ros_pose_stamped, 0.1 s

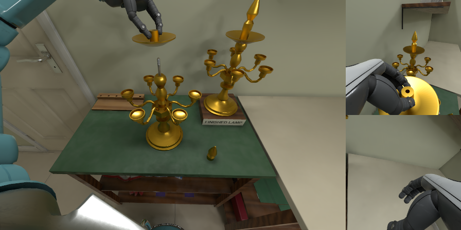R 456 -332 294, 6 12 -99, 91 -41 0, 52, tips 15 13 124, 24 80 125, 6 80 125. L 525 263 389, -23 -62 -75, -94 35 -1, 17, tips 16 -30 124, 23 -63 126, 6 -62 125. Base. Camera 173 35 487, 63 30 -72, 43 -90 0
right_pose: {position: {x: 0.4557, y: -0.3317, z: 0.2941}, orientation: {x: -0.838, y: -0.542, z: -0.056, w: 0.035}}
right_gripper: {position: 0.0524}
right_thumb: {thumb_x: 0.0153, thumb_y: 0.0129, thumb_z: 0.1244}
right_index: {index_x: 0.0241, index_y: 0.0805, index_z: 0.1253}
right_middle: {middle_x: 0.0059, middle_y: 0.0800, middle_z: 0.1252}
left_pose: {position: {x: 0.5251, y: 0.2627, z: 0.3890}, orientation: {x: 0.533, y: -0.769, z: 0.204, w: 0.289}}
left_gripper: {position: 0.0173}
left_thumb: {thumb_x: 0.0158, thumb_y: -0.0303, thumb_z: 0.1239}
left_index: {index_x: 0.0234, index_y: -0.0630, index_z: 0.1256}
left_middle: {middle_x: 0.0065, middle_y: -0.0623, middle_z: 0.1251}
base: {forward: 0.0000, left: 0.0000, turn_left: 0.000}

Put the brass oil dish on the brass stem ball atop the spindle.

right_pose: {position: {x: 0.4547, y: -0.3319, z: 0.2945}, orientation: {x: -0.838, y: -0.542, z: -0.056, w: 0.035}}
right_gripper: {position: 0.0523}
right_thumb: {thumb_x: 0.0154, thumb_y: 0.0128, thumb_z: 0.1244}
right_index: {index_x: 0.0241, index_y: 0.0806, index_z: 0.1253}
right_middle: {middle_x: 0.0059, middle_y: 0.0796, middle_z: 0.1251}
left_pose: {position: {x: 0.4971, y: 0.2423, z: 0.3899}, orientation: {x: 0.533, y: -0.773, z: 0.204, w: 0.276}}
left_gripper: {position: 0.0024}
left_thumb: {thumb_x: 0.0205, thumb_y: -0.0625, thumb_z: 0.1098}
left_index: {index_x: 0.0206, index_y: -0.0438, index_z: 0.1184}
left_middle: {middle_x: 0.0055, middle_y: -0.0473, middle_z: 0.1180}
base: {forward: -0.0002, left: 0.0001, turn_left: 0.000}
